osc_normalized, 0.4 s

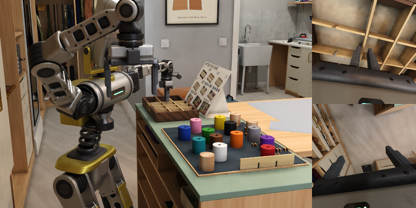R 379 -413 391, 0 0 -100, 81 59 0, 110. L 20 778 71, 1 0 -100, 58 -81 1, 18. Base. Camera 816 -1290 602, -38 89 -24, 92 39 -1

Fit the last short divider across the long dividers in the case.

[0.000, 0.000, 0.000, 0.000, 0.000, 0.000, -1.00, 0.320, -0.324, 0.206, 0.037, -0.053, 0.001, 0.67, 0.000, 0.000, 0.000]
